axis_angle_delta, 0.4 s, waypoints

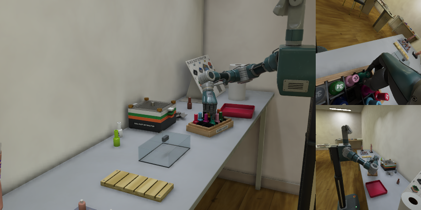R 418 -2 978, -2 2 -100, -37 93 2, 7, tips 15 30 124, 16 59 126, 7 45 63, -10 42 56, -22 42 51. Base. Camera 124 1592 1488, 34 -90 -27, -94 -35 -2

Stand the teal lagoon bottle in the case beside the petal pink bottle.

position: 0.0 0.1 0.2; gripper: 1.3; thumb: 0.0 -0.6 0.0; index: 0.0 0.6 0.0; middle: 0.0 -0.1 0.1; ring: 0.0 0.0 0.0; little: 0.1 0.0 0.0
base: 0.0 0.0 0.0
